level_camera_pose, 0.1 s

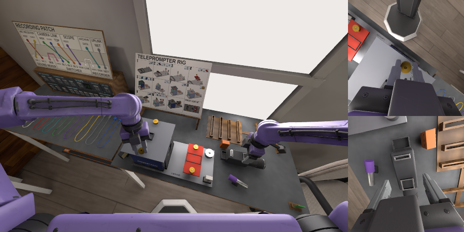R 356 616 250, -1 100 0, 25 1 97, 76. L -135 493 216, 6 96 -27, -98 0 -20, 25. Base. Head 0 52. Camera 1530, 0 78 62, 100 0 0
R589654312499600500525501597076 L466623304506596473402500480025 B500500500 E500500

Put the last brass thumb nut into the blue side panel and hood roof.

R589654312500600500525501597076 L466625304506596473402500479015
